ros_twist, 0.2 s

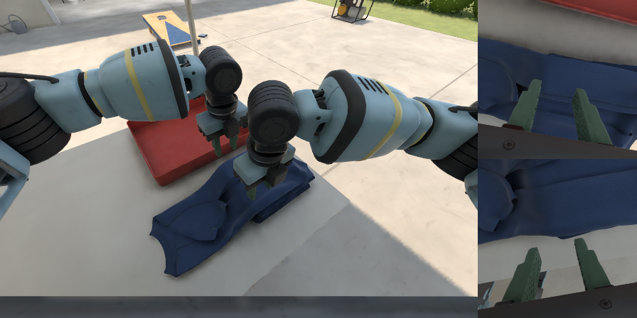R 416 -48 155, 1 0 -100, 58 -82 1, 40. L 542 35 156, 1 0 -100, 57 -82 1, 37. Base. Head 0 50. Camera 190 -1 529, 64 0 -77, 0 -100 0

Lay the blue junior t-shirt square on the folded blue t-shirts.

right_twist: {linear: {x: -0.043, y: 0.063, z: -0.005}, angular: {x: 0.00, y: -0.02, z: 0.06}}
right_gripper: {position: 0.040}
left_twist: {linear: {x: -0.050, y: 0.065, z: -0.007}, angular: {x: -0.02, y: 0.02, z: -0.06}}
left_gripper: {position: 0.037}
cmd_vel: {linear: {x: -0.001, y: 0.001}, angular: {z: 0.00}}
head: {pan: 0.00, tilt: 0.00}
